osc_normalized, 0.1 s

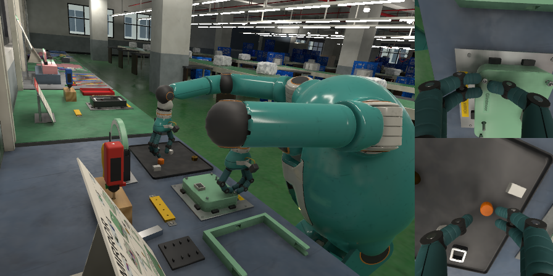R 571 -257 54, 1 -1 -100, 63 78 0, 36, tips 0 -27 146, 12 27 147, -12 26 147. L 307 17 43, 1 0 -100, 87 49 1, 7, tips 0 13 129, 12 -12 131, -12 -9 130. Base. Camera 447 816 483, -5 -95 -31, -100 2 9

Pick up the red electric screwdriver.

[0.000, 0.000, 0.000, 0.000, 0.000, 0.000, 0.43, 0.000, 0.000, 0.000, 0.000, 0.000, 0.000, 0.000, 0.000, 0.000, 0.000, 0.000, 0.000, 0.000, 0.000, 0.000, 0.81, 0.000, 0.000, 0.000, 0.000, 0.000, 0.000, 0.000, -0.008, 0.006, 0.000, 0.000, 0.000]
